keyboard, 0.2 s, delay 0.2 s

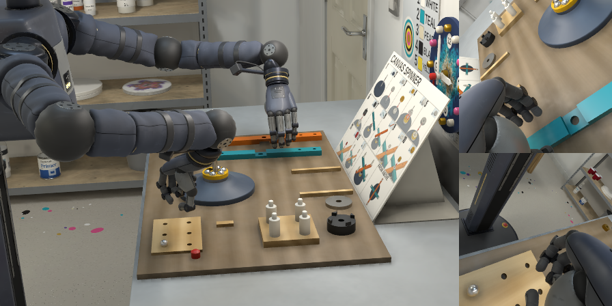R -134 647 1407, -6 100 1, -65 -4 76, 13, tips 17 27 107, 17 67 108, 6 43 74, -10 40 66, -22 39 60. L 90 662 1837, 4 100 0, -2 0 100, 40, tips 15 -19 124, 21 -74 126, 4 -74 125, -12 -75 122, -27 -77 109. Base. Camera 1569, -2 35 94, 100 4 0

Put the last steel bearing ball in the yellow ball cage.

R> a8 f5 s19 q8 l1
